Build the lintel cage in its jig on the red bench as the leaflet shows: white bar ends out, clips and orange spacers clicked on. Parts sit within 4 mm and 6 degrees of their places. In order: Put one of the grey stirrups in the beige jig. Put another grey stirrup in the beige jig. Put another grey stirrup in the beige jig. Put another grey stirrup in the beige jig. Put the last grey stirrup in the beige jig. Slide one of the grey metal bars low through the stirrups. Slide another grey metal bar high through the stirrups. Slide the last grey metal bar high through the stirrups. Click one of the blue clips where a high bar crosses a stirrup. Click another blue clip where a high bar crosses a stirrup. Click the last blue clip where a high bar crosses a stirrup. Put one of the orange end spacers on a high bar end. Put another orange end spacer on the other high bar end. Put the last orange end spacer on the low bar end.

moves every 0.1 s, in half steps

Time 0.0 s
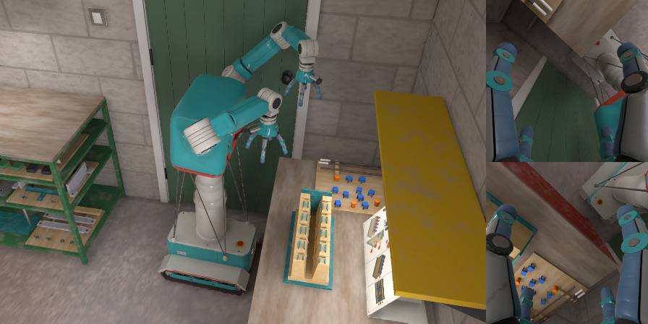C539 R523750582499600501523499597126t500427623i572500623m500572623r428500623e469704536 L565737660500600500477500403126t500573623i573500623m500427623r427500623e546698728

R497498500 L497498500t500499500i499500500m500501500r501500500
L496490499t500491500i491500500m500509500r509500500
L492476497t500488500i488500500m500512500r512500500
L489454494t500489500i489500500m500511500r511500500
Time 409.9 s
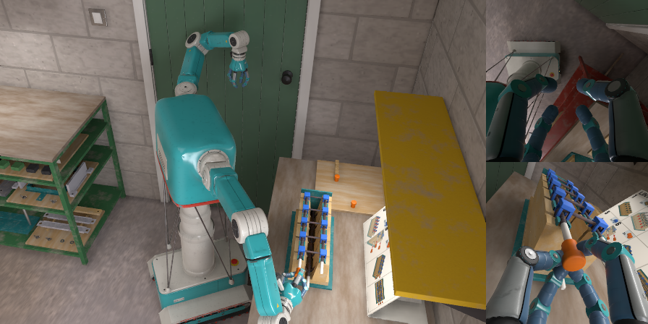C539 R548792469543511589586526455003t500491619i522500623m500507619r497500618e507741474 L496749707500600500542500591034t500523623i524500623m500476623r476500624e446722752

R500500513
R500500513
R500500513
R500500510
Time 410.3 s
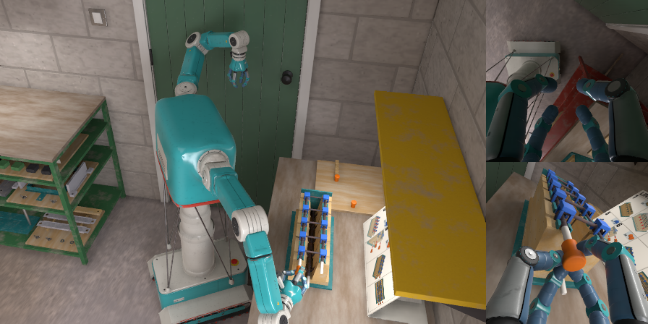C539 R549792471544511589586526455003t500491619i522500623m500507619r497500618e507739475 L496749707500600500542500591034t500523623i524500623m500476623r476500624e446722752

hold
hold
R498500503
R500500510
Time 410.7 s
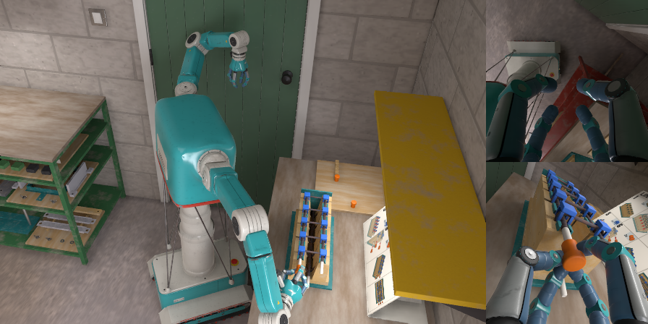C539 R549792472544511589586526455003t500491619i522500623m500507619r497500618e507739475 L496749707500600500542500591034t500523623i524500623m500476623r476500624e446722752

R502502517
R502502520
R504502524t500512493i467501480
R506500522
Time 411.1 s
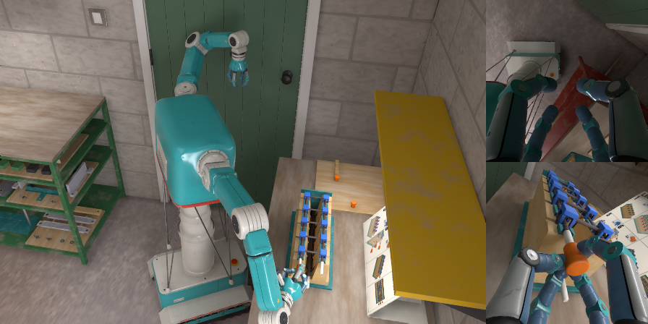C539 R549792474544511589585526455000t500495617i523500622m500507618r498500617e507737475 L496749707500600500542500591034t500523623i524500623m500476623r476500624e446722752

hold
hold
hold
R503502510i467500481
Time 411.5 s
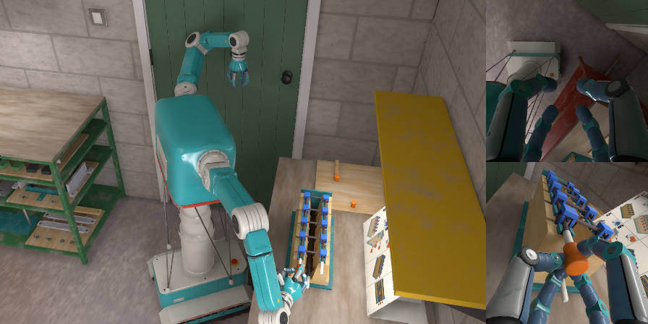C539 R549792474544511589585526455000t500493618i523500622m500507618r497500618e507737475 L496749707500600500542500591034t500523623i524500623m500476623r476500624e446722752

R500500503t500510494
R497500498
R497500490
hold
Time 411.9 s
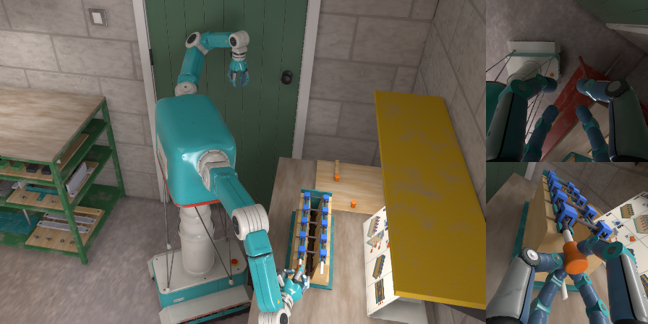C539 R549792472543511589586526455000t500494618i523500623m500507619r498500617e507738475 L496749707500600500542500591034t500523623i524500623m500476623r476500624e446722752

hold
hold
R501502506
R500502513
R501500511
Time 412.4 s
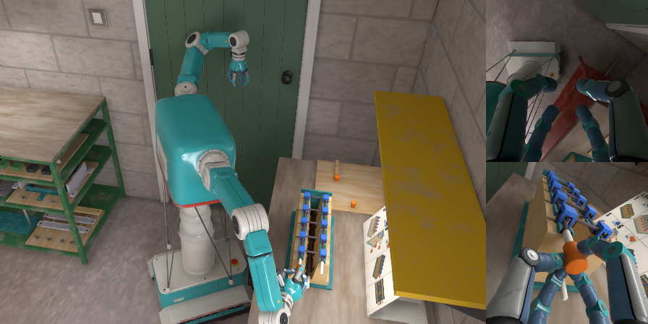C539 R549792473544511589586526455000t500494618i523500623m500507619r498500617e507737475 L496749707500600500542500591034t500523623i524500623m500476623r476500624e446722752

R502500507r517500486
R501502506t500502498i475500488m500490493r508500494
Rt500488503i491500496m500507501r489500502
Rt500479505i504500500m500520504r475500505
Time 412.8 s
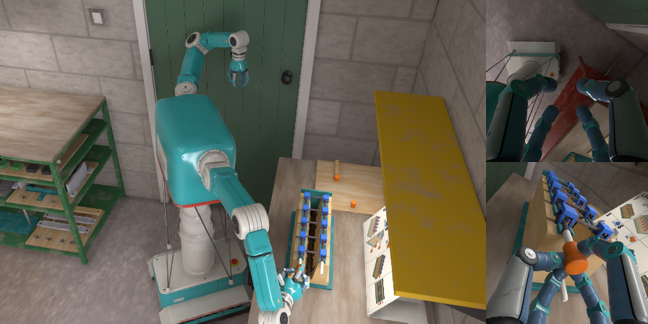C539 R549792474544511589586526455008t500489618i524500622m500510619r494500618e507737475 L496749707500600500542500591034t500523623i524500623m500476623r476500624e446722752

R499500504t500477506i506500501m500520505r475500506
Rt500484503i506500501m500515503r482500504
Rt500494501
R500496500t500504500i497500500m500499500r501500500
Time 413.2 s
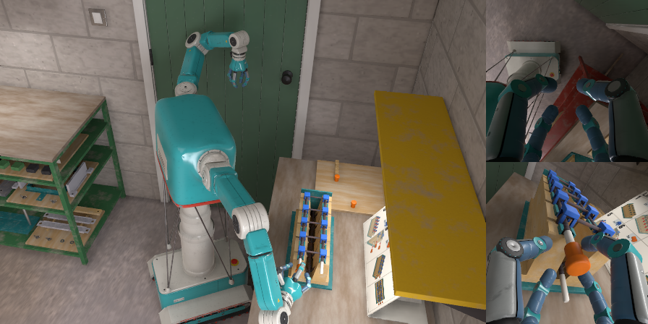C539 R549793474543512589586526455044t500470623i530500623m500528623r473500623e507737475 L496749707500600500542500591034t500523623i524500623m500476623r476500624e446722752

R503490500t500507498i490500497m500491497r509500497
R504482495t500503500i497500500m500497500r502500500
R499484479t500505499i492500498m500493498r507500498
R493492464t500511496i484500494m500485494r515500494
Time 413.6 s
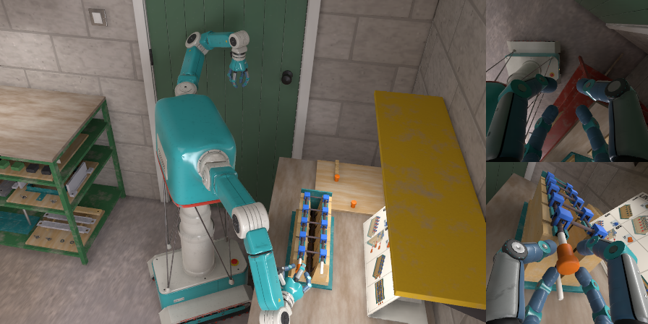C539 R549790471543512589586526455030t500477622i522500622m500521621r479500622e507737475 L496749707500600500542500591034t500523623i524500623m500476623r476500624e446722752

R493498467t500502500i497500500m500498500r502500500e484528488
R494496478t500496502i506500502m500507503r493500503e474518488
R493494479t500494502i508500502e474516488
R494494478e478514493
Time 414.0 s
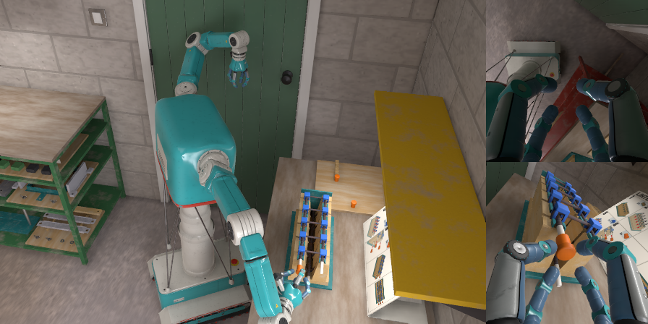C539 R548790466543512590586526456034t500475623i524500623m500523623r477500623e504741473 L496749707500600500542500591034t500523623i524500623m500476623r476500624e446722752

R497496488t500499500i502500500e488510496
Rr499500500e491506495
R498498499i499500500
hold
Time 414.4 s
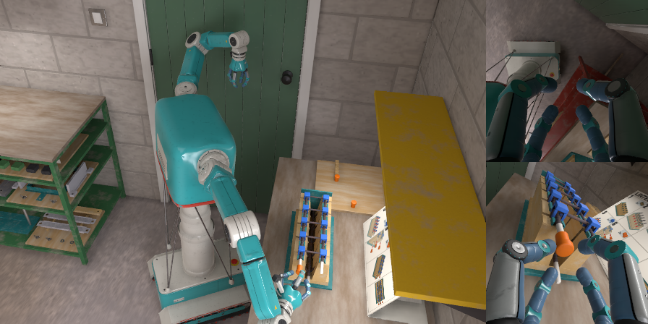C539 R548790465542512590586526456036t500475623i525500623m500525623r476500623e501743472 L496749707500600500542500591034t500523623i524500623m500476623r476500624e446722752

hold
R500494500 L500494500
R500484500e502486501 L498484499e504494501
R500470500e498472499 L498470499e506484502
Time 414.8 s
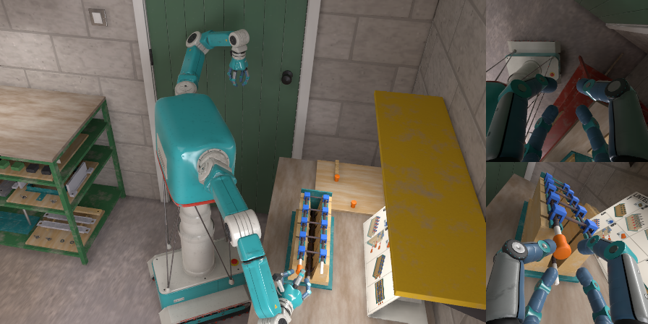C539 R548787465543512590586526456036t500475623i525500623m500525623r476500623e502742472 L496747707500600500542500591034t500523623i524500623m500476623r476500624e447721752

R499458502e494460498 L497458500e507474501
R497450500e497452500 L497448500e510468500
R498448499e499452502 L498446499e508464499
R500452500500500497500e496456499 L500454500e506464499
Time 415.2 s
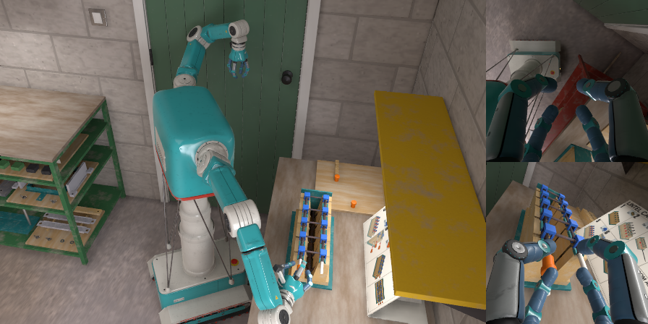C539 R548777465543512590586526456036t500475623i525500623m500525623r476500623e501731472 L496736707500600500542500591034t500523623i524500623m500476623r476500624e448714752

R500456500e494458498 L500456500e503464500
R500456500e494458498 L500456500e503462500
R498456499e494458498 L500456500e503464500
R498456499e496458499 L500456500e503464500
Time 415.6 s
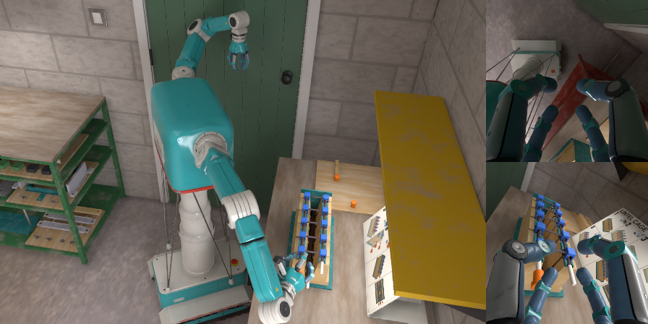C539 R548767465543511590586525456036t500475623i525500623m500525623r476500623e500722472 L496726707500600500542500591034t500523623i524500623m500476623r476500624e449706752

R500458500e496460499 L500458500e503464500
R500460500e494462498 L500460500e503466500
R500470500e492470497 L498470499e499470502
Re495484496 L498486499e500486503
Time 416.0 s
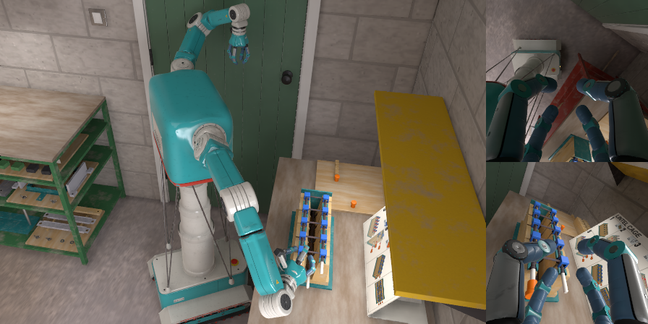C539 R548760465543511590586525456036t500475623i525500623m500525623r476500623e499714471 L496719707500600500542500591034t500523623i524500623m500476623r476500624e450698752

R500496500500500503500
R498498499
R498494499500500500500
R497496500
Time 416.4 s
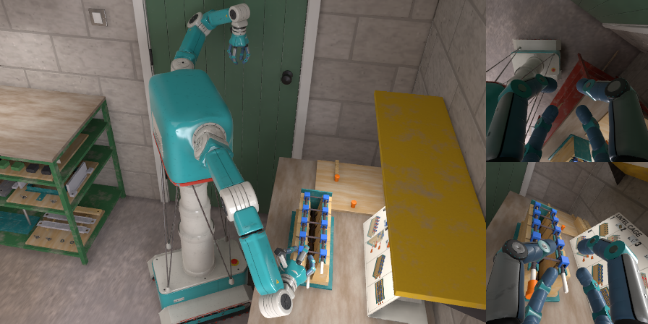C539 R548760465543512590586526456036t500475623i525500623m500525623r476500623e499714471 L496720707500600500542500591034t500523623i524500623m500476623r476500624e450698752

hold
R500498500 B500500507
B500500522
R502498501 L497496500 B500500540
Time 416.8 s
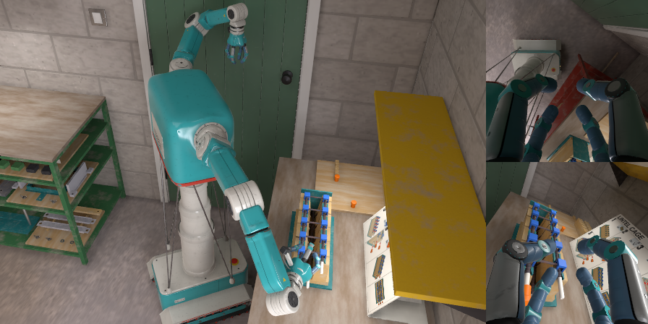C539 R554760469539512591587526459036t500475623i525500623m500525623r476500623e502714472 L492719708500600500539500592034t500523623i524500623m500476623r476500624e446698752

B500501553
L499498502 B500502558
R502498501 B500503556
B500504545
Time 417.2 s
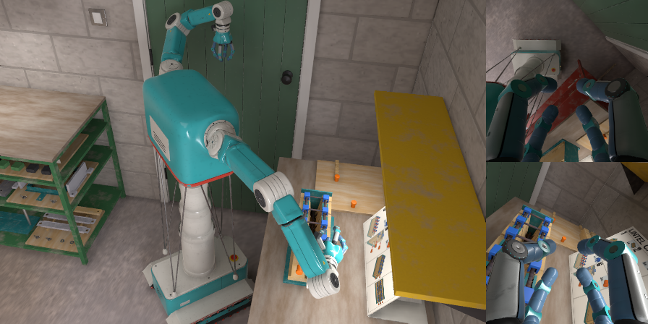C539 R575760487524512596593526473036t500475623i525500623m500525623r476500623e524714481 L477719713500600500524500597034t500523623i524500623m500476623r476500624e425698749

L500498500 B500505526
R497498498
L501498498
R495496496
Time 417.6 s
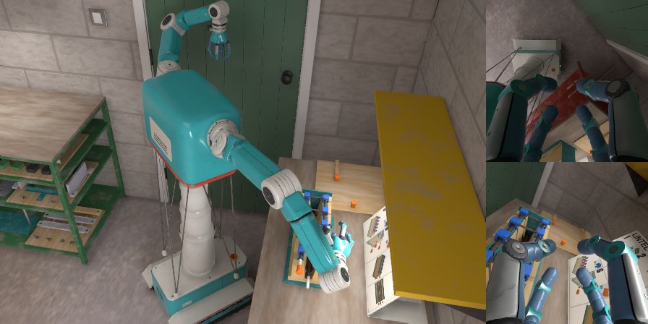C539 R579760490522512597593526476036t500475623i525500623m500525623r476500623e529713485 L474719714500600500521500598034t500523623i524500623m500476623r476500624e419698748

L498496499
hold
hold
hold
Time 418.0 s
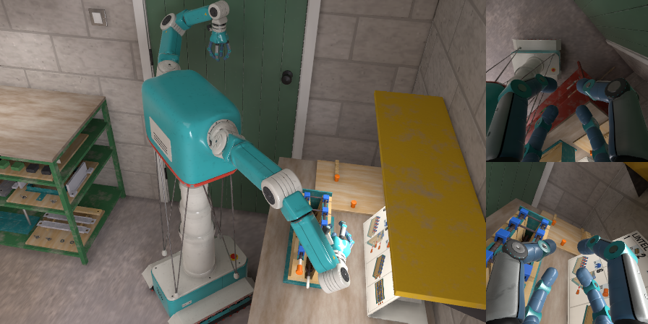C539 R579760490522512597594526476036t500475623i525500623m500525623r476500623e529713485 L474719714500600500521500598034t500523623i524500623m500476623r476500624e419698748

hold
R504498511498496496500 B500500500
R510498526496490489500
R518496542492484481500
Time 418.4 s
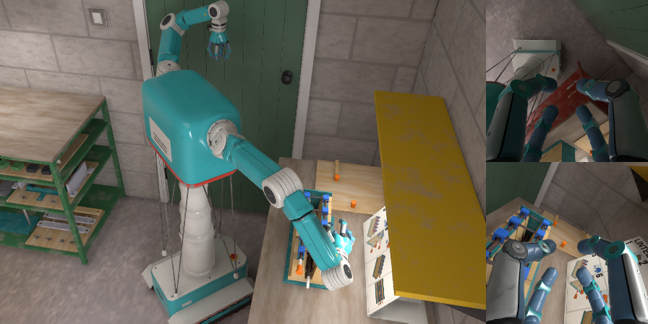C539 R580760494517513598596520480036t500475623i525500623m500525623r476500623e530713485 L474719714500600500521500598034t500523623i524500623m500476623r476500624e419698748

R524496554491480475500
R525498560490478474500
R525498562489478471500
R523500558489478471500
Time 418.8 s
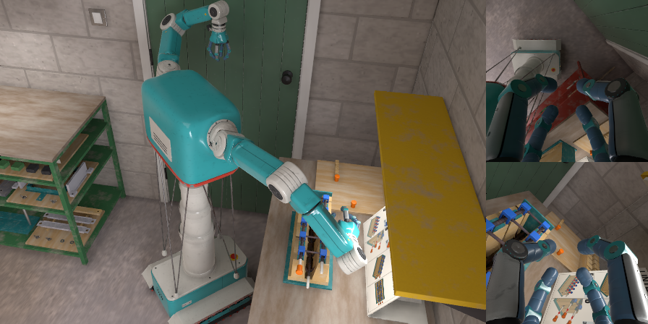C539 R585760507504518598600498496036t500475623i525500623m500525623r476500623e533710488 L474719714500600500521500598034t500523623i524500623m500476623r476500624e419698748

R522502557488478473500
R520504559488478473500
R520504559490478474500
R519504557490478474500
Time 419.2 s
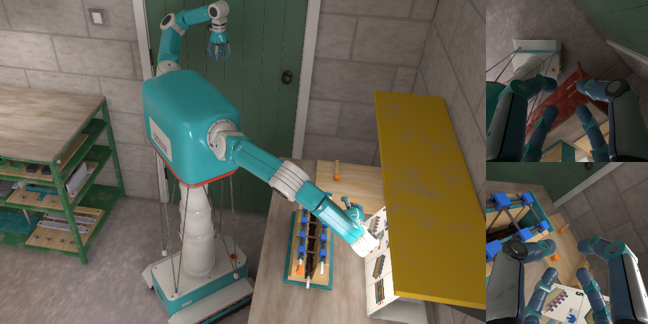C539 R590762520492526596597479514036t500475623i524500623m500525623r475500623e535710489 L474719714500600500521500598034t500523623i524500623m500476623r476500624e419698748

R516506558488478473500
R516506558488480473500
R516508558489480471500
R513510558488478473500
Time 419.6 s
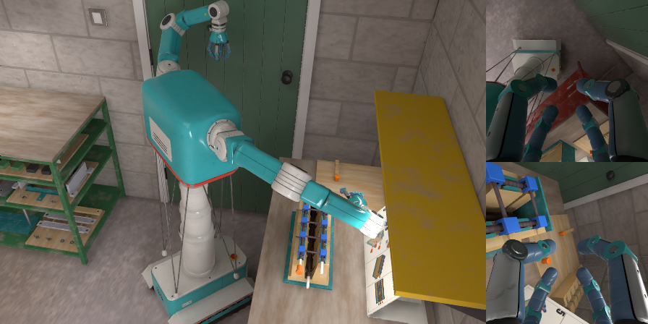C539 R593764533484537591586461532036t500475623i524500623m500525623r475500623e537711490 L474719714500600500521500598034t500523623i524500623m500476623r476500624e419698748

R513510558490478474500
R513510558490478474500
R512512557489478471500
R512512557489478471500
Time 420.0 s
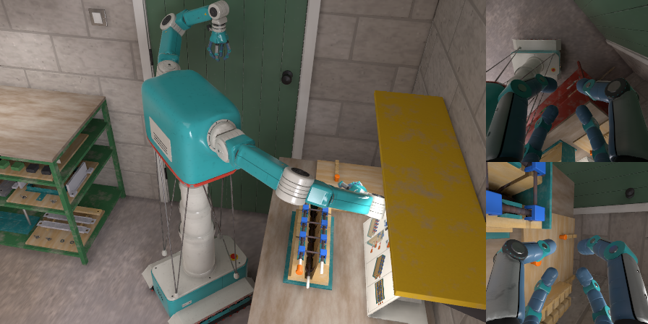C539 R595768546477549584570448549036t500475623i524500623m500525623r475500623e540716491 L474719714500600500521500598034t500523623i524500623m500476623r476500624e419698748

R510512559488480473500
R510512559488480473500
R510512559489478471500
R512512557491478473500
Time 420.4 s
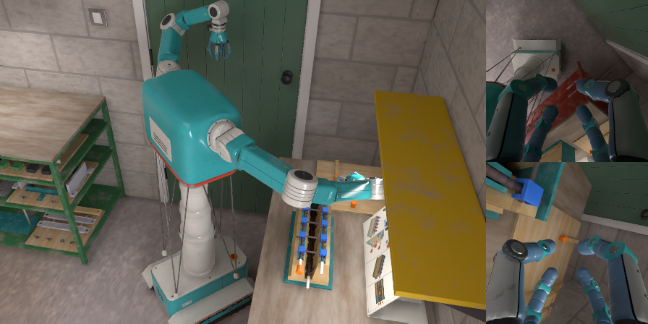C539 R598772559476561576548440564036t500475623i524500623m500525623r475500623e544721494 L474719714500600500521500598034t500523623i524500623m500476623r476500624e419698748

R510514556491480473500
R507516556491480473500
R507516553492480471500
R508516552492480471500
